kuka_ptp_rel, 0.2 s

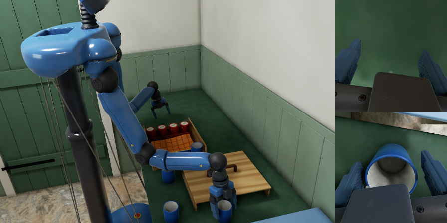R joints 28 17 83 -7 -90 37, 506 -473 56, 8 -19 -98, -91 -42 0, 88. L joints 47 -7 115 8 -99 -130, 339 445 75, 21 2 -98, -97 -8 -21, 90. Torso joints 729. Base. Camera 231 -1323 955, 7 90 -44, 99 -12 -8

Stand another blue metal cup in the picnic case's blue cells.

R: GRIP(85.8)
